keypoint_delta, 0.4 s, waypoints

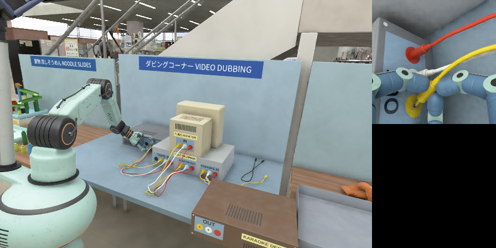R -210 583 1350, 83 56 5, -55 82 -17, 8, tips 0 -14 132, 8 6 131, -9 7 131. Base. Camera 622, 1 29 96, 100 -4 0

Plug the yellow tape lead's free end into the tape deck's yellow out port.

R502503504496506499505493502t500507496i494494495m507494495 B500500500
